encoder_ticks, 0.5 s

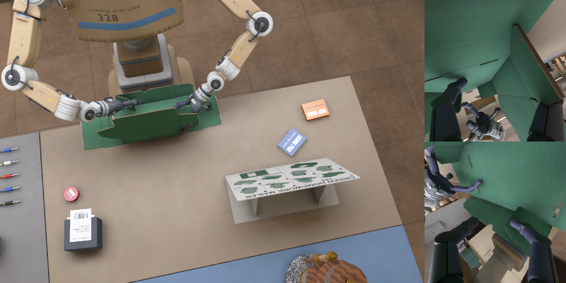R joints 64 28 -75 86 -65 19 -123, 330 -43 87, -30 69 -65, -19 -72 -67, 57, tips 0 -38 146, 0 36 146. L joints 51 48 -90 99 -8 -1 -60, 419 109 36, 38 -76 -52, 91 22 34, 105, tips 0 61 146, 0 -61 147. Torso joints 481. Base. Camera 1040 119 1545, -32 7 -94, 20 98 1
2773,2368,1194,3027,1310,2262,649,57,0,-38,146,0,36,146,2625,2594,1022,3174,1956,2040,1365,105,0,61,146,0,-61,147,481,0,0,2048

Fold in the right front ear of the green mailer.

2730,2461,1254,3127,1348,2159,810,60,0,-38,146,0,38,147,2607,2586,1015,3169,1979,2021,1334,116,0,60,146,0,-73,144,481,0,0,2048
